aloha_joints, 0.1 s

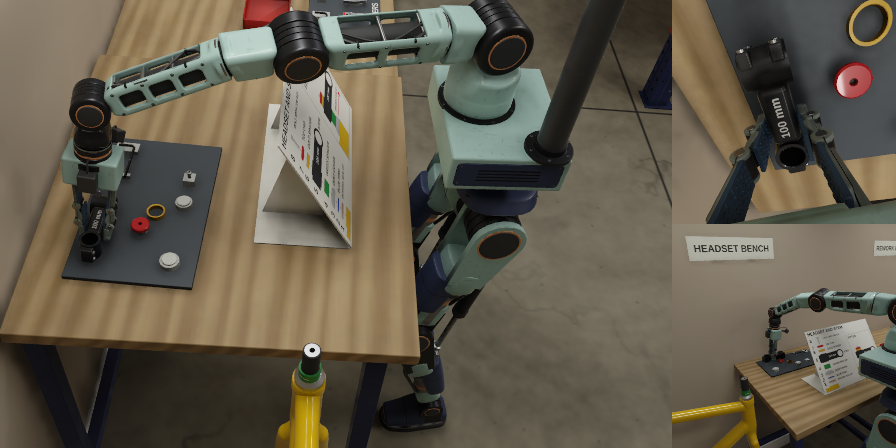R joints -15 82 -15 30 21 63 100, 748 164 41, 11 10 -99, -99 10 -10, 31. Torso joints 436. Base. Camera 427 1128 1167, -9 -65 -75, -100 5 8
[-0.262, 1.428, -0.261, 0.518, 0.372, 1.092, 1.747, 0.22, 0.436, 0.000, 0.000, 0.000]

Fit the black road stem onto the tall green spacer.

[-0.269, 1.372, -0.262, 0.566, 0.369, 1.099, 1.744, 0.00, 0.436, 0.000, 0.000, 0.000]
